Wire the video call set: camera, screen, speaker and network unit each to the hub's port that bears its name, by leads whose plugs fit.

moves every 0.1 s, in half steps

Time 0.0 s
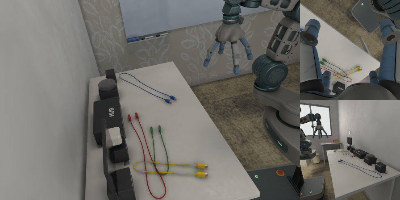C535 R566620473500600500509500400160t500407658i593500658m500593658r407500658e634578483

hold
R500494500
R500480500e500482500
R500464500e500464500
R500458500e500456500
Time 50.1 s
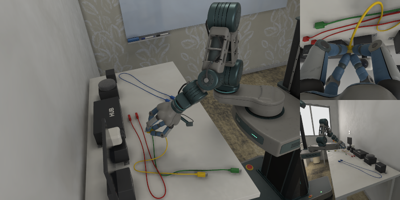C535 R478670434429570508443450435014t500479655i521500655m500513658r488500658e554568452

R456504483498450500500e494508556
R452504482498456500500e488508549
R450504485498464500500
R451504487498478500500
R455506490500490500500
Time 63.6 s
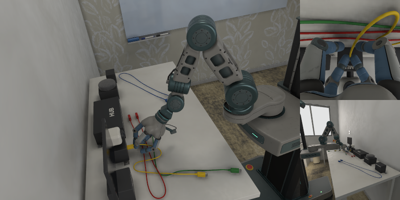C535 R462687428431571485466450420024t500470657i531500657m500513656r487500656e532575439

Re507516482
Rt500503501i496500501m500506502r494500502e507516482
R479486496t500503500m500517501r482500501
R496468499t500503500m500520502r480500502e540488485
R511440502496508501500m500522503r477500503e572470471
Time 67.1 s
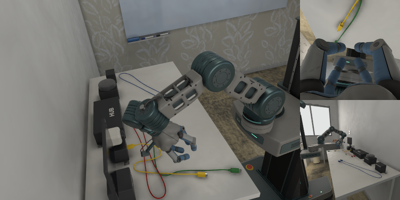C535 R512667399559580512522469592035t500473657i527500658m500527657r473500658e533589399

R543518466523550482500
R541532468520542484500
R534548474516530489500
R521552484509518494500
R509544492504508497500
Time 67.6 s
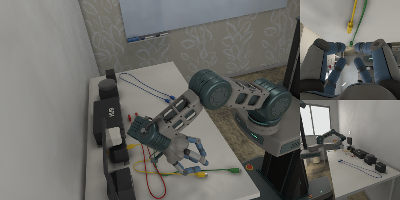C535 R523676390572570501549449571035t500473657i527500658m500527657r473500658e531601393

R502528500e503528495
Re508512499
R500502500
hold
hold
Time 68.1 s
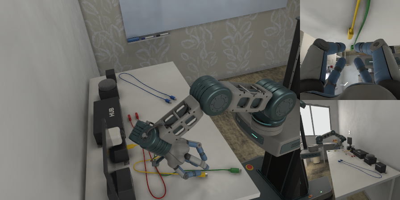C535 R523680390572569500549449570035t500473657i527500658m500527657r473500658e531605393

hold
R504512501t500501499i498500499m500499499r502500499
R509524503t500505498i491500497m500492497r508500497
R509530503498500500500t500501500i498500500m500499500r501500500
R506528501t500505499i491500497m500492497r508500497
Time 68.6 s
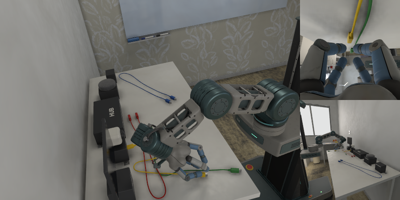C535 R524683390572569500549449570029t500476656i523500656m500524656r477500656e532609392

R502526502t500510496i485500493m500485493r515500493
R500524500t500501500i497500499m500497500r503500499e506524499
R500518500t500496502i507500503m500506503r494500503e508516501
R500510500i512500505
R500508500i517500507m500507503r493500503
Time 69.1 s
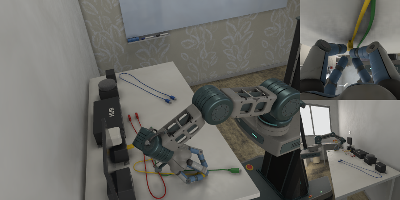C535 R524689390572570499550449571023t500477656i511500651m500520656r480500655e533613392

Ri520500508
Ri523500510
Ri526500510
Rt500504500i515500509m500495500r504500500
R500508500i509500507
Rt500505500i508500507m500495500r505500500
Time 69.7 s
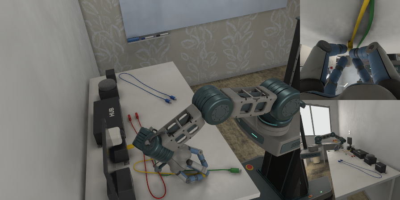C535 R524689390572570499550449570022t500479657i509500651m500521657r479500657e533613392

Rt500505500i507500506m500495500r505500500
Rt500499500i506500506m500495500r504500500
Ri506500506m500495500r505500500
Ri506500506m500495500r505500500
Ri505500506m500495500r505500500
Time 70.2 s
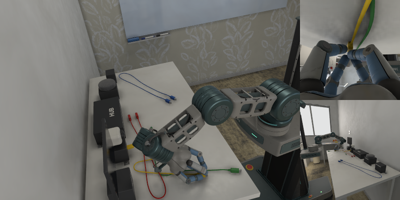C535 R524689390572570499550450571017t500479657i505500652m500515658r486500657e533614392

Ri505500505m500494499r505500500
Ri504500505m500493499r505500500
Ri503500504m500492499r505500500
Rm500492498r506500499
Rt500503498i503500501m500491495r507500496
Rt500510496i494500496m500481489r517500490
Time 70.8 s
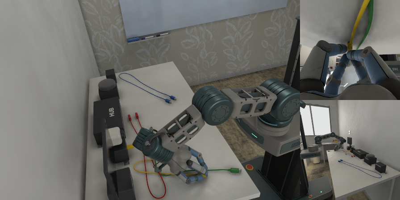C535 R524689390572570499550450571016t500479657i502500654m500513660r488500659e533614392

Rt500515493i486500490m500473483r525500484
Rt500515493i484500489m500471482r526500483
Rm500472482
hold
Rt500494503i504500504m500494498r505500499
Rt500499501i501500501m500488494r509500495
Rt500505498i492500495m500479488r519500489
Rt500513493i484500489m500470481r527500482
R500504502
Ri485500490
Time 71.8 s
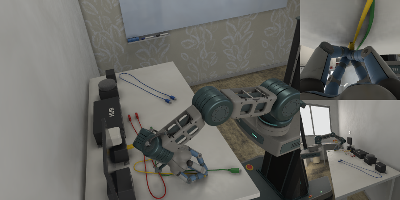C535 R524689390572570499549450571007t500486655i502500653m500512659r490500658e533614392

Rt500497502i505500503m500492496r505500497
R500496500t500502499i496500498m500483491r514500492
R500488502t500508496i488500493m500474485r523500486
R500472502t500512493i484500489m500471481r527500483
R500464500t500511494m500471481r526500483
R500474500
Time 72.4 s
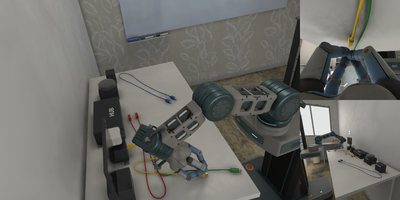C535 R524684390572570499550450571006t500486654i502500653m500512659r490500658e533609392

R500490500i485500490
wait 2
Rt500509495
Rt500503498i494500496m500481489r516500490
Rt500497501i503500501m500491495r506500496
Rt500496502i505500502m500493496r504500497
hold
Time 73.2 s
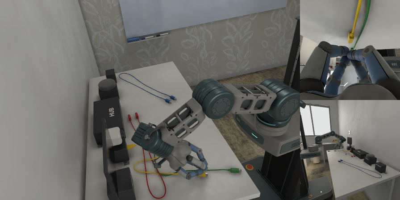C535 R524683390572570500549449571010t500484655i503500653m500513660r489500658e533608392

hold
Rt500506497i493500496m500483491r513500493
Rt500512494i484500489m500475484r521500487
Rt500512493i483500487m500473482r522500485
Rt500507496i488500491m500479486r517500489
Rt500499500i497500497m500489493r508500495
Rt500495502i503500501m500495497r501500499
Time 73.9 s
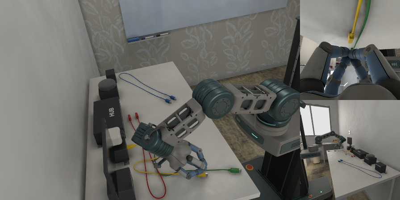C535 R524683390572570500549449571006t500486654i506500653m500512658r492500656e533608392

Rm500495498
Rt500498501
Rt500506498i492500496m500485492r511500494
Rt500512494i484500489m500477485r519500487
Rt500512494i482500488m500475483r520500486
Rt500507497i488500492m500481488r515500490
Rt500499500i497500498m500490494r506500496
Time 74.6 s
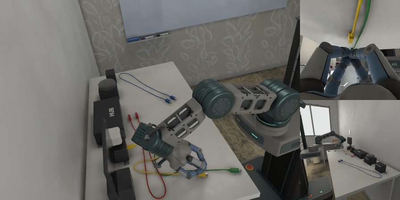C535 R524683390572570500549449571005t500487654i507500653m500511658r492500655e533608392

Rt500495502i503500501m500497498r499500500
hold
Rt500498501m500496498
Rt500504498i495500497m500489494r507500496
R500500502500502500500t500502499i499500499m500494496r502500498
R501498504500506500500t500496501i510500501m500507499r490500501
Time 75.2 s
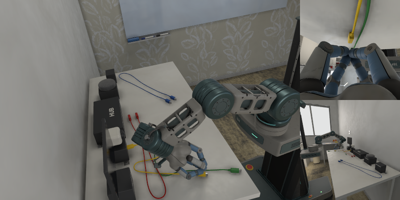C535 R524683390572570500550449571009t500484655i509500653m500512658r491500655e533608392

Rt500490503i520500503m500517501r480500503
Ri520500503m500518501r480500503
Rt500494501i513500502m500512501r487500501
Ri505500501m500504500r495500500
Ri500500501r499500500
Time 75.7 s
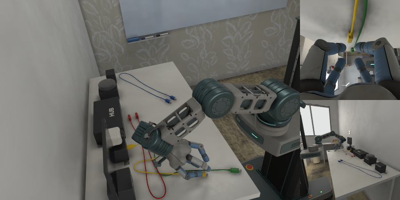C535 R524683391572570498551449569036t500474657i529500657m500529658r471500657e533608393

Rm500499500r501500500
R502502500i498500500m500498499r502500500
R502504500i498500500
R500508500
R498508502m500499500r501500500
R500510502m500499500
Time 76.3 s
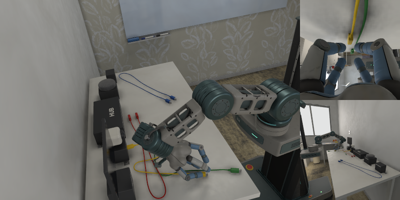C535 R524684391572570498551449569034t500474657i527500657m500528657r473500657e533609393

R500510500
R500512498i499500501m500498500r501500500
R500512500m500499500
R502512500
R500510500
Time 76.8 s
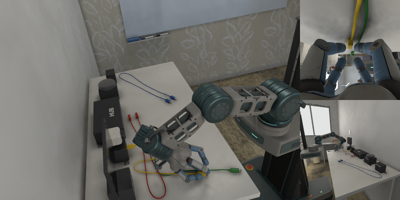C535 R525688391572570498551449569033t500474657i526500658m500526658r474500657e533612392

R500510500
R500510502
R500508500
R500504500500502500500
hold
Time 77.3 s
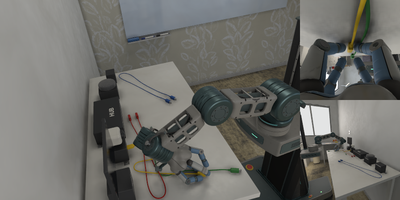C535 R525690391572570497551449569033t500474657i526500658m500526658r474500657e533615392

hold
Rt500503500i496500500m500496500r503500500
Rt500505500i494500500m500495500r504500500
Rm500495500r505500500
Rt500505500i494500500m500495500r505500500
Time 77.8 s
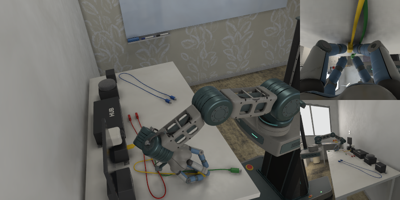C535 R525690391572570497552449569025t500478657i521500658m500522658r477500657e533615392

Rt500505500i494500500m500495500r505500500
Rt500503500i497500500m500495500r505500500
Rt500499500i500500499m500495500r505500500
Rm500495500r505500500
Rm500495500r505500500
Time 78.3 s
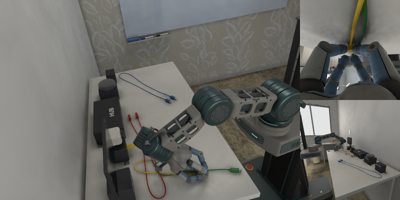C535 R525690391572570497552449569017t500479658i519500658m500515658r485500657e533615392

Rm500495500r505500500
Rm500495500r505500500
Rm500494500r505500500
Rr506500500
Rt500503498i496500498m500495497r504500497
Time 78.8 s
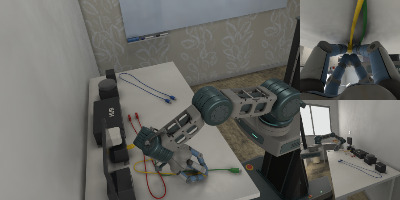C535 R525690391572570497552449569012t500479658i520500658m500511659r489500659e533615392

Rt500509496i487500494m500486491r513500492
Rt500514493i479500489m500478485r521500486
Rt500515492i477500487m500475483r524500484
Rt500514493
hold
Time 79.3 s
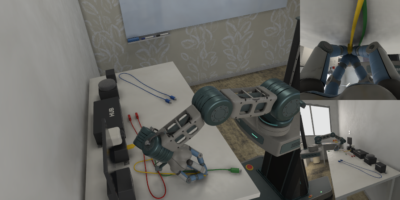C535 R525690391572570497552449569007t500482656i516500656m500508657r491500657e533615392

Rm500477485
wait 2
R500502500
hold
R500500500
R500494500
R500486500
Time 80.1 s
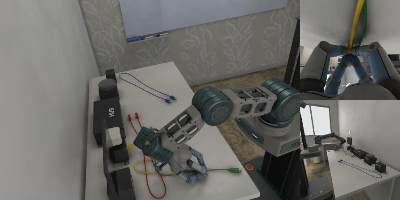C535 R525690391572570497552449569007t500483656i516500656m500508657r491500657e533614392

R500474500
R500464500
R500470500
hold
hold
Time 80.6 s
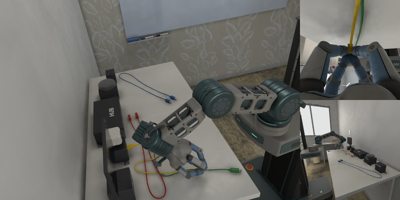C535 R525683390572570497552450569007t500483656i516500656m500508657r491500657e533608393

hold
R495490515500488500500
R489482530500476500500
R490484546500468500500
R494492558500464500500
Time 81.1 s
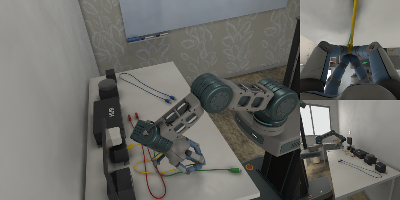C535 R523681397571570508541449576007t500483656i516500656m500508657r491500657e532603394

R492500569500460500500
R487506574500458500500
R483516572500460500500
R483526564500466500500
R486532547500474500500
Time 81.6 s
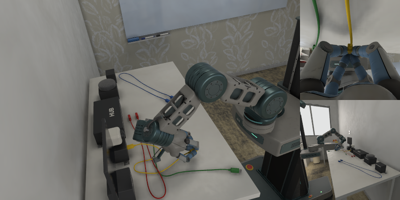C535 R520684416565569531512450586007t500483656i516500656m500508657r491500657e528597398

R490532532502482502500
R495526517
R499518506
R500510500
hold
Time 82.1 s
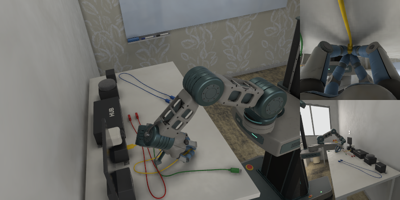C535 R518690420562569537506449586007t500483656i516500656m500508657r491500657e527600398

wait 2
Rt500519490i470500480m500469476r531500477
Rt500520488i468500477m500467473r533500474
Rt500519490i470500480m500469477r531500477e501510496
Rt500508496i486500492m500485491r515500491
R500502500t500499500i501500500m500501500r499500500
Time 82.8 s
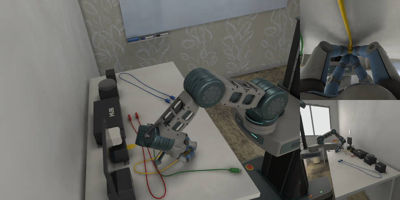C535 R518690420562570537506449586006t500483656i516500656m500508657r491500657e527601397

R500502500t500497500i503500500m500503500r497500500
R500502500t500496500i504500500m500504500r496500500
Rt500489500i511500500m500517500r485500500
Rt500487501i513500501r485500500
R500494500t500492501i509500501m500513500
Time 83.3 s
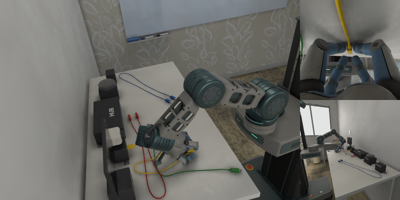C535 R518690420562569537506449586029t500474656i525500656m500522658r478500658e527601397

R500484500i503500501
R502470500t500497502
R504454501t500502501
R531450503t500503500i499500500
R567458502
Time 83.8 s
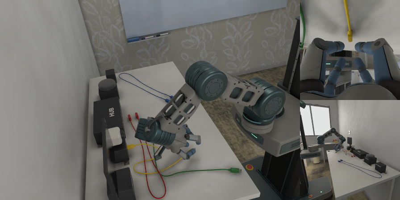C535 R519683420561570537506449586039t500469658i529500657m500528658r472500657e531594398

R594470491
R600484482500502498500t500501500
R586494468500516498500
R569496455500532500500
R550498450500540500500
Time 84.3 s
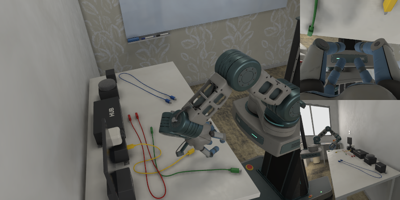C535 R543677413565570529516450585037t500472658i528500657m500528658r472500657e552588396

R538500450500542498500
R530500450500542498500
R527502448500542500500
R527504446500538500500
R527506446498534500500e526550499
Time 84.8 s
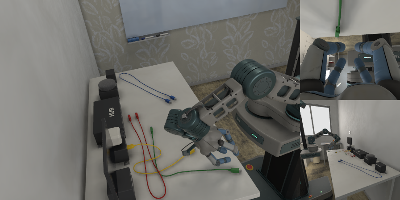C535 R552677399572570504546449573037t500472658i528500657m500528658r472500657e564600399

R521510458498522500500
R513514473500510500500
R506512487
R501506496
hold
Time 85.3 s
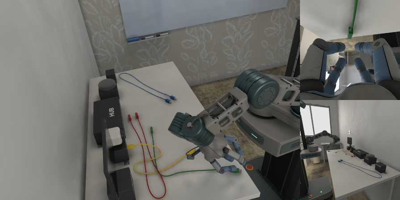C535 R555680392572570496553449568037t500472658i528500657m500528658r472500657e566606397

hold
R500504500500502500500t500503500i498500500m500497500r502500500
R500508498500504498500t500509500i491500500m500491500r509500500
R498510498500506498500t500504498i495500498m500494498r506500498
R497510496500508500500t500504500i496500500m500496500r504500500
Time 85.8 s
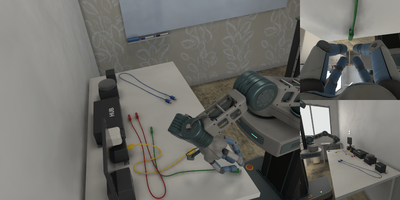C535 R555681391572569494555449566024t500478657i522500657m500521657r478500657e565608397

R500510498500508500500t500505500i496500500m500495500r505500500
R500510498500506500500t500503501i497500501m500497501r503500501
R497510496500506500500t500504500i496500500m500496500r504500500
R499510496500506500500i499500499m500498499r502500499
R500508498500506500500t500505498i494500497m500494497r506500497
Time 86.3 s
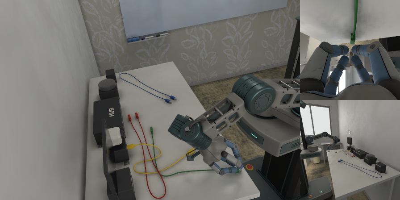C535 R555684390571569489559449563015t500483657i518500657m500517657r483500657e565612398

R500508500500506500500t500501499i498500499m500498499r502500499
R498510500500508500500t500503498i494500498m500494498r505500498
R500510500500506500500t500505498i492500497m500492497r508500497
R500510500t500506498i491500496m500491496r509500496
R500510500t500504498
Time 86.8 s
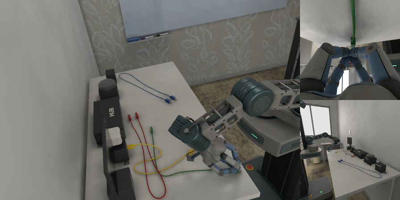C535 R555686390571569486561449560004t500488655i512500654m500511655r489500655e564615399

R501506506t500495502i505500503m500506503r495500503
R502502512
R502502514
R502504514t500499501
R503508516i503500502
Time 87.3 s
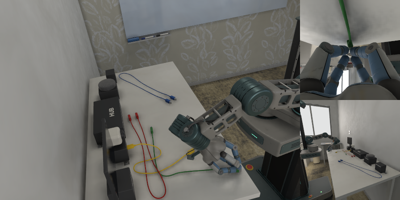C535 R555687393571569486561449560014t500483657i513500656m500516657r484500657e564615400

R505510517
R505508515i505500503
R502506510502500500500i504500502
R500502502516500497500t500498501i502500501
R499502494530500495500
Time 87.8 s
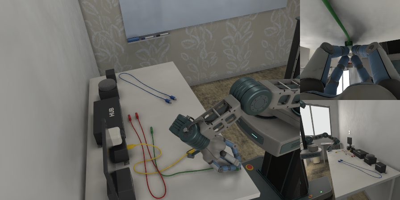C535 R556689396572569491561444556012t500485657i518500658m500516658r484500657e564615400

R498500490537500493500i499500499
R499500492535500494500t500497502
R499500496522500496500t500496502i498500499
hold
Rt500495502
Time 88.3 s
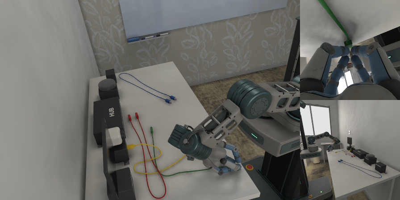C535 R556688395574567504559432544012t500485657i517500657m500516658r484500657e560612393

Rt500495502
Rt500495502
hold
Rt500494502
Rt500502501i495500500m500495500r505500500e488502492
R498506500t500503501
R498510500t500504500i495500500m500495500r505500500
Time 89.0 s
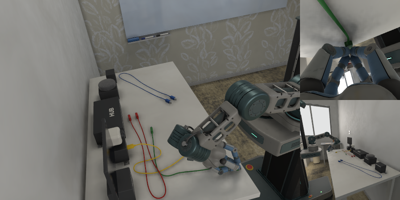C535 R555689395574567504559432544005t500489657i513500658m500513658r487500658e558612392

R500506502492500501500t500504500i495500500m500495500r505500500
R501504506482500503500t500504501i494500500m500494500r506500500
R501502508472500505500i494500499m500493499r507500499
R501502508467500506500t500502499i495500497m500495497r506500497
R503504508465500506500t500507496i489500494m500488494r512500494
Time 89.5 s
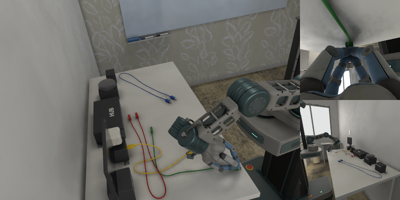C535 R555689396571569490561445557002t500490658i511500659m500511659r489500659e561614398

R503504508467500506500t500510494i484500492m500484491r517500491
R501502504478500504500t500511495i483500492m500483492r518500491
Rt500511495r517500491
Rm500484492
Rm500484491
hold
